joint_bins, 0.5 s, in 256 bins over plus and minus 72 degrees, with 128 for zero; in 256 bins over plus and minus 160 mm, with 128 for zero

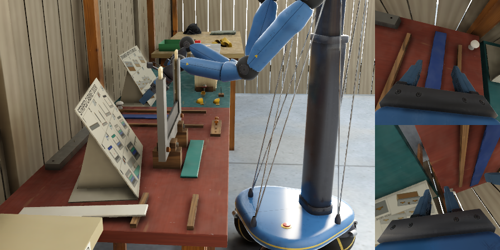R joints 17 7 113 5 -87 9, 556 -337 116, 53 -7 -85, 37 92 16, 34. L joints -38 33 64 -20 -55 -151, 664 -157 90, 68 -17 -71, -24 -97 1, 73. Torso joints 594. Base. Camera 789 1729 555, -16 -94 -30, -99 17 -1

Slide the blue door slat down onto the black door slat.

128 128 128 128 128 128 92 128 130 117 125 137 132 199 128 128 128 128
